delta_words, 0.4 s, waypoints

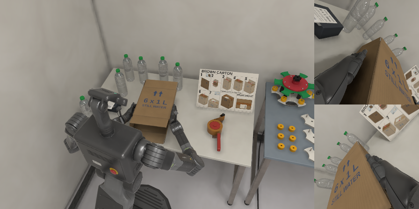R -49 1343 1191, -76 19 62, 65 30 70, 30, tips 58 103 74, 27 144 97, 5 153 102, -17 144 98, -40 123 85. L -219 1367 1227, 95 18 24, 29 -31 -91, 29, tips 56 -104 75, 26 -141 100, 4 -153 102, -18 -145 98, -40 -122 85. Base. Camera 2228, -5 73 68, 100 7 0

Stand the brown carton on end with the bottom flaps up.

R left 15 down 20 away 8 tipaway 7 ccw 1 close 1t497501500i500500500m500500500 L right 20 up 3 near 1 tipaway 7 ccw 1 tipright 2 close 1t500500500i500497495m500500500r499500500l500500500 B500500500
